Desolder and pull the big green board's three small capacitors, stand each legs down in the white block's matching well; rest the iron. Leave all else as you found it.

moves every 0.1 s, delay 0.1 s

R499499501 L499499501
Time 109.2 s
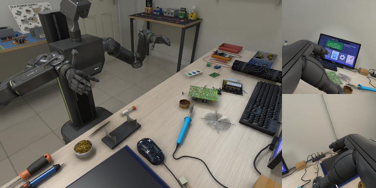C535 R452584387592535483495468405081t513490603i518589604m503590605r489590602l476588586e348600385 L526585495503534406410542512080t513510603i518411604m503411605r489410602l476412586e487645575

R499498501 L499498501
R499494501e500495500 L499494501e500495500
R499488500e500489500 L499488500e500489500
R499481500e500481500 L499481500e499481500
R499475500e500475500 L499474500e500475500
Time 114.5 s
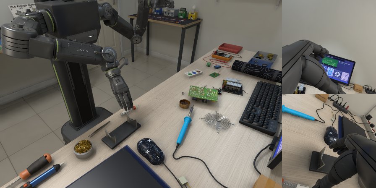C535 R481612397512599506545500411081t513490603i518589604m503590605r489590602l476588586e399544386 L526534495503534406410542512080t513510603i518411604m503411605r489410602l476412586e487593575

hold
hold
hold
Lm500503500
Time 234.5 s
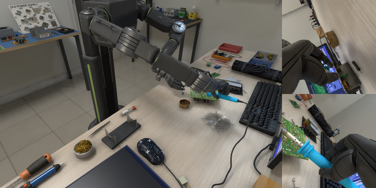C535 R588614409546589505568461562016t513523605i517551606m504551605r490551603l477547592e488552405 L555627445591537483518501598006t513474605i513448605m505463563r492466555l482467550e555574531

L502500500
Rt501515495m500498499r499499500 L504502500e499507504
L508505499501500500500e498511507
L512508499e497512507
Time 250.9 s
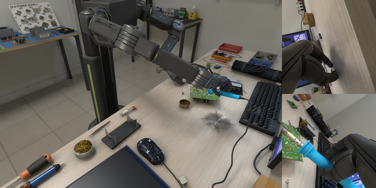C535 R588610409547588504568461562016t513523604i518551606m503551606r490550603l477547592e487549405 L560637476580560498502500600006t513474605i513447606m505463556r492465551l482466546e558577560

Lt500495500i501506500
L501501501i501507500l500501504
Lt500495500i501508499
Lt500495500i501509499
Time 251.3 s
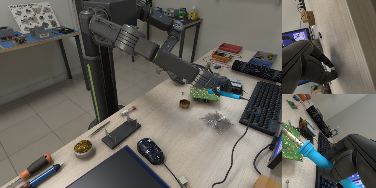C535 R588610409547588504568461562016t513523604i518551606m503551606r490550603l477547592e487549405 L561637476580560500499500600001t513470605i513449607m506463562r492466555l482467549e557578560

Lt500496499i501508498
Lt501495498i502509497m500500498r500500498l500500498
Lm500500497
Lr500500497l501500498
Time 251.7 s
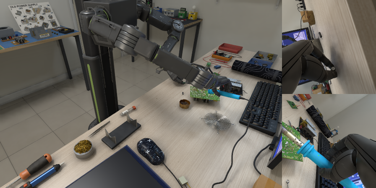C535 R588610409547588504568461562016t513523604i518551606m503551606r490550603l477547592e487549405 L561637476580560501499500600000t512469605i513450607m505463562r492466555l482467550e557578560

Lm500500497l501500498
hold
Rt500514497m500497499r500497499 Lm500500497r500500498l500500498
hold
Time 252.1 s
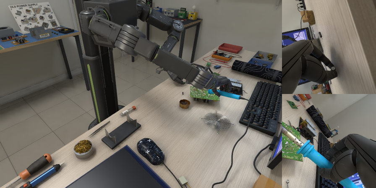C535 R588610409547588504568461562016t513523604i518551606m503551606r490550603l477547592e487549405 L561637476580560500499500600000t513469604i513451606m506463558r492466553l483467547e557578560

hold
L500497502498498502500
L500491502496496505500
L501482502493493509500
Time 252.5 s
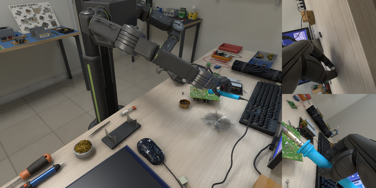C535 R588610409547588504568461562016t513523605i518551606m503551605r490549603l477547592e487549405 L561637476580560501499501600000t513469605i513451606m506463556r492466551l482467546e557578560

L501474501490491513500i500506498r500499499l500499500
L503473502489489515500
L505475505488488516500m500500501e503489515
L507481508487487516500
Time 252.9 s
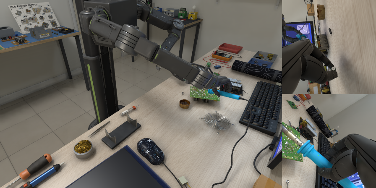C535 R588610409547588504568461563016t513523605i518551606m503551605r490549603l477547592e487549405 L561631477572570501489509599000t513470605i513452606m506463556r492466550l482466546e558576564

L509487512487487517500
L511491514486487517500
L512494515486487517500
L512495515486487517500
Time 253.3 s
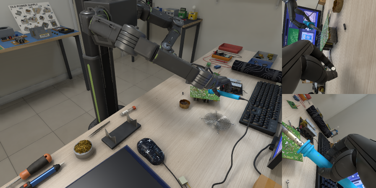C535 R588610409547588504568461563016t513523605i518551606m503551605r490549603l477547592e487549405 L563627480557582500473519594000t513470605i513452606m506463557r492465550l482466546e558573570

L512496516487487517500
L512496516487487517500
L512496516486487517500e494493525
Rt498514496 L512496516486487517500
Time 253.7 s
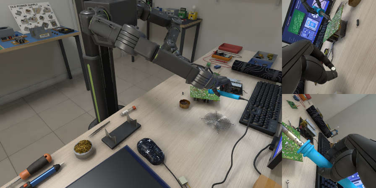C535 R588610409547588504568461563016t513523605i518551606m503551605r490549603l477547592e487549405 L567625484541591494456526586000t513470605i513452606m506463557r492465550l482466546e556573579

L513496516486487517500
L513496517486487517500
L513497517486487517500
L512497517486488517500
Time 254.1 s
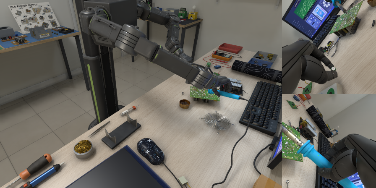C535 R588610409547588504568461563016t513523605i518551606m503551605r490549603l477547592e487549405 L571625489525595484439528574000t513470605i513452606m506463557r492465550l482466546e554570587

L512497516487488517500
L512497516487487517500
L512497517487487517500
L511498517486487517500
